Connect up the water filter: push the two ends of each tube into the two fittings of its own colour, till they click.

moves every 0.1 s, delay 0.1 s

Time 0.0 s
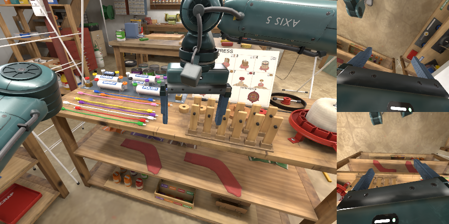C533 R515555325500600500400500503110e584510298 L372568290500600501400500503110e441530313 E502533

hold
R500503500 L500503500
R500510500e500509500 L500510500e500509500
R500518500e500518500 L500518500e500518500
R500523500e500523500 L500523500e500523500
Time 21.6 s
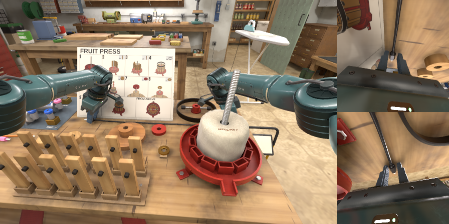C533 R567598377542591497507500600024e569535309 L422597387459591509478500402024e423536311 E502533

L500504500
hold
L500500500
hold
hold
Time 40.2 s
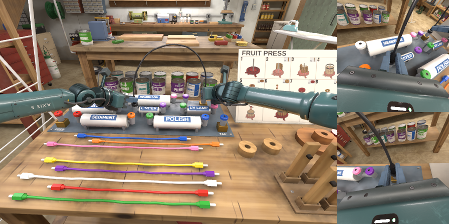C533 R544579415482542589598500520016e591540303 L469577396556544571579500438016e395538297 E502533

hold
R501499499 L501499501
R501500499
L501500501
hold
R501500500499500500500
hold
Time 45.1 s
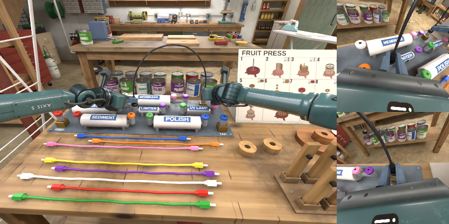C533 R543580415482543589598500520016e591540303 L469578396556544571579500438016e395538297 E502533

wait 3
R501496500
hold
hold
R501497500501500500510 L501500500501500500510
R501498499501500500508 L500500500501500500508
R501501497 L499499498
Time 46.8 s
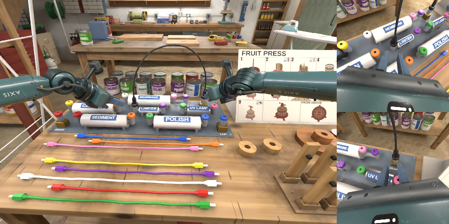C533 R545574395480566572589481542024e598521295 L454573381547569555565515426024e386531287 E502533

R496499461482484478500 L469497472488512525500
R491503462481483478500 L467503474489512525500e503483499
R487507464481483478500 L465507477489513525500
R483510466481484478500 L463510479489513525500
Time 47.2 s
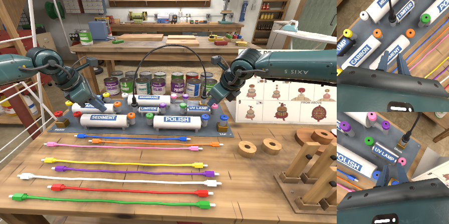C533 R542575379490587549568470567024e594515296 L441573370527589536544522413024e386525286 E502533

R482511467482485478500e466489511 L463511481489512524500
R481511467482484478500 L464512481489512524500
R482511467482484478500 L464512480489512525500
R482511467482485479500 L464511480489512525500
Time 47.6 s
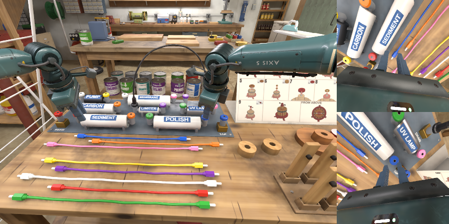C533 R535579365511596524540473588024e579511301 L425578361498598520520520404024e388522286 E502533

R482511468483485479500 L464511481489512524500
R482512468483484479500 L464512482489512524500e503494501
R484513470483485480500 L466512483490511524500
R487510476486488484500 L473509486492509519500
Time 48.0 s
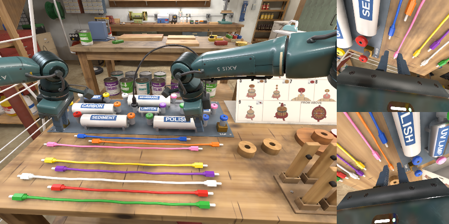C533 R527584352537593506513489598024e562513304 L410583354466594508497508400024e389521287 E502533

R491508483490492488500 L481507489494506514500
R495504491495496493500 L489504494497503507500
R498502497 L496502498499501503500
hold
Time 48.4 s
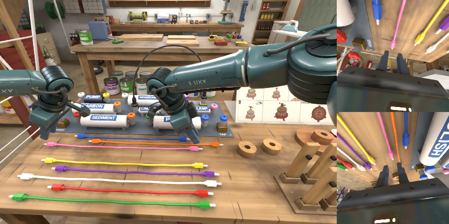C533 R524586346550586499502500600024e555516305 L403586350451587506489500401024e389521287 E502533

hold
hold
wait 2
R500501500
R500502500
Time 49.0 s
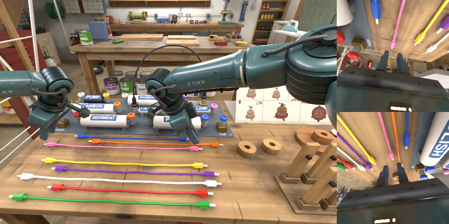C533 R524587346550587499502500600024e555516305 L403586350450587506489500401024e389521287 E502533

hold
hold
hold
R500506500 L499507501500499500500
R499513499 L497514502500498500500
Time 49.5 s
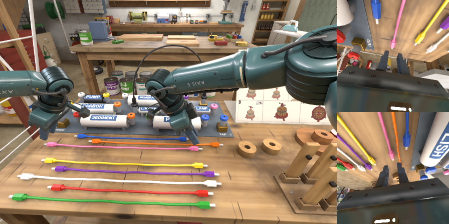C533 R524588346550587499502500600024e554517306 L403587350450587505490500401024e389521287 E502533

R499521499500501500500 L496521502500497500500
R499522498 L497523502500497500500e500516505
R499517499 L498518501e499515504
R500509499 L499511500
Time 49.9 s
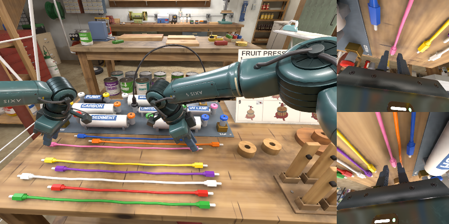C533 R523596345550587498503500600024e554521307 L402595351450587503493500400024e389526289 E502533

R500504500 L500504500
R500503499 L500503500
R500505499 L500504500
R500508499 L500506500
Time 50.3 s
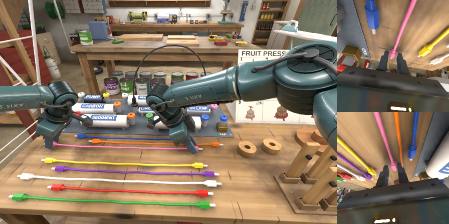C533 R523597345550587499503500600024e553522307 L402597351450587503493500400024e389527289 E502533

R500506500 L500505500
R500503500
L500501500
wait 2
R500503500500500500476 L500501500500500500476
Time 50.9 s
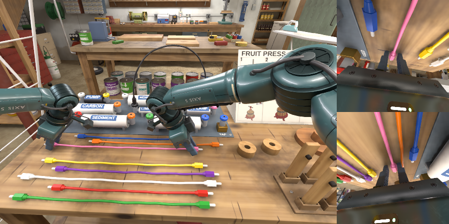C533 R524599345550586499503500600024e553522307 L402598351450587504493500400024e389528290 E502533

hold
hold
hold
R500502502500500502500 L500500501499500499500
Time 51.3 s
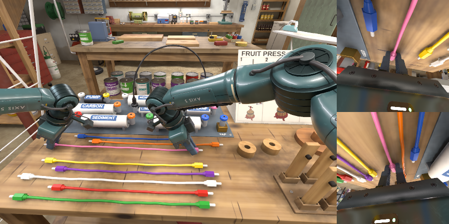C533 R523598345551586498503500600016e553522307 L402598351450587504493500400016e389528290 E502533

R499500502500500504500 L501498501499500497500
R497495502501500510500 L503493501499500490500
R494487501501500518500 L506486500499500482500
R493480501501501525500 L510480500500499475500
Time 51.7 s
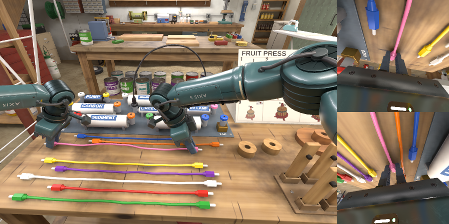C533 R522596345538592499503500600016e560520307 L403595351462593502493499400016e387528286 E502533

R492477501502501528500e548488491 L513477501500498471500
R495478503504504527500e547491489 L521478506503495472500
R499482505506507522500 L532481511506490475500
R504486507507511518500 L542483515508485478500
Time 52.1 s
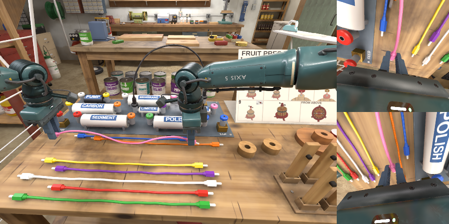C533 R520587346502600504510496599016e579516303 L412586353500600505501505400016e382529281 E502533

R507489508508513515500 L547485518510482480500
R508489510509514514500 L550486520511481480500
R508489510509514513500 L550485521512480481500e501499501
R508489510509515513500 L550485522512480481500e502498502
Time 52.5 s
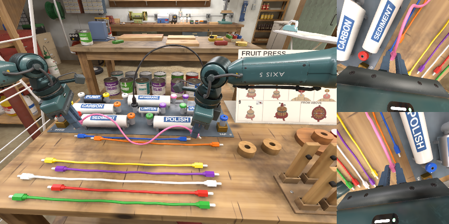C533 R523583350484597518530488595016e592516297 L432580361525594523531515406016e382529282 E502533

R509490509509515513500 L551484521512480481500e503500504
R509490509509514513500 L549485521511480481500e504500505
R509490510509514513500 L549485521511480481500e507498508
R509489510509514513500 L549486521511481482500e511496512
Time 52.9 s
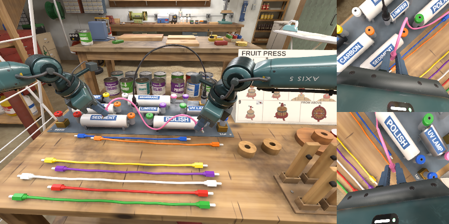C533 R527578354471589535552484584016e602516291 L453573369540579546560515422016e385528285 E502533

R509489509509514513500 L549488521510484484500e516495517
R509489509510514513500 L547492522508487487500
R509489510510515514500 L547496523506489490500
R510490511509515514500 L547498523505491492500
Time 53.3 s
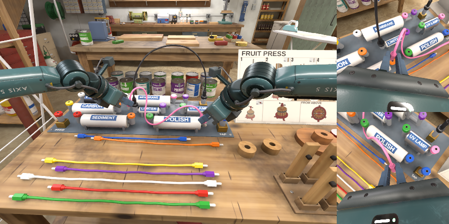C533 R531574358465577554571485569016e610517285 L473570378543565562577510436016e394527293 E502533

R511491512508514513500 L547499523504493493500
R514493515508513512500 L545499522504493493500
R518495521508513512500 L545499523504493493500e538505523
R522497524508512511500 L546499523504493494500
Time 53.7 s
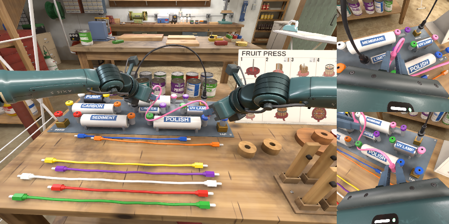C533 R536571364464563569585492552016e615522282 L493569387543558570583505445016e409528304 E502533

R525498526508512510500e508515496 L546499522504494494500
R524497524507511509500 L541498519504495494500
R523496520506509508500 L532497515504496495500
R518497514504507506500 L522497510503497497500
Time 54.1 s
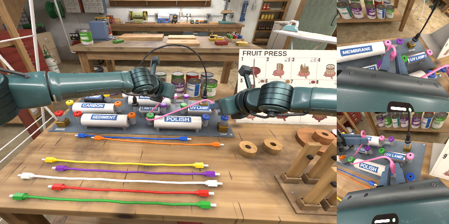C533 R543571373465552578591499542014e617528281 L509569395541552575588500452016e425532311 E502533

R514498509 L509499505502499499500
hold
L503496501501501500500
hold
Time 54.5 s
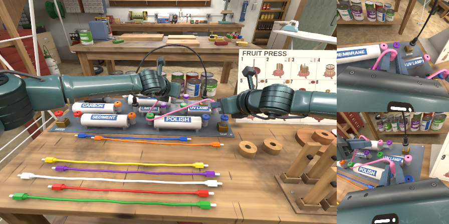C533 R544571374464550579591501541014e618529281 L511570396541550576588499453016e427533312 E502533

hold
hold
R512497503 L500496499
R511497501500503498500 L496496497500502502500
R509497497499501497500 L486496493499503504500
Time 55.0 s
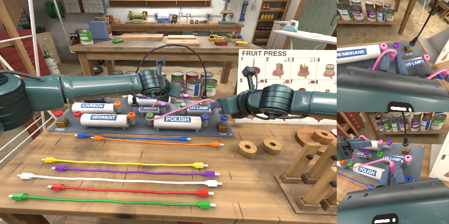C533 R543571374464550579591501541014e618529281 L511569395541551576588499453016e426533311 E502533

R506496494499499496500 L476496489497504506500e479485492
R503496491498497495500 L468496486496505507500
R500497489497496495500 L464496484496505508500
R497497488497495495500 L462497484495505508500
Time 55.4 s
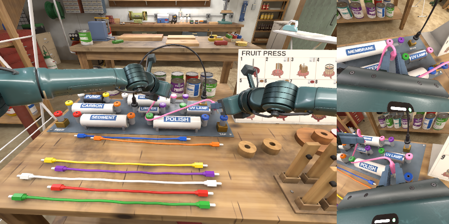C533 R543570370462555575588497547014e618525280 L499568390540557571585505448016e416528307 E502533

R495498487497494495500 L461496483495506508500
R494498486497493494500e498486497 L462497481495506509500
R493499485496492494500 L461499479494506510500
R495500484496490493500 L459500476493507511500
